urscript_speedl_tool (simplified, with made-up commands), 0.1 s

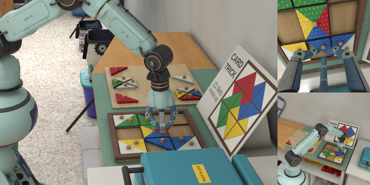R 92 763 1366, 8 100 3, 86 -6 -51, 23, tips 0 -20 147, 17 10 146, -17 10 147. Base. Camera 842, 1 42 91, 100 -2 0

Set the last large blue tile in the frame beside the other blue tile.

speedl(in_tool([0.002, -0.003, 0.017, 0.00, 0.00, 0.00]), a=5)
rq_move(214)
set_thumb([0.000, 0.000, 0.000])
set_index([0.000, 0.000, 0.000])
set_middle([0.000, 0.000, 0.000])
set_base([0.000, 0.000, 0.00])
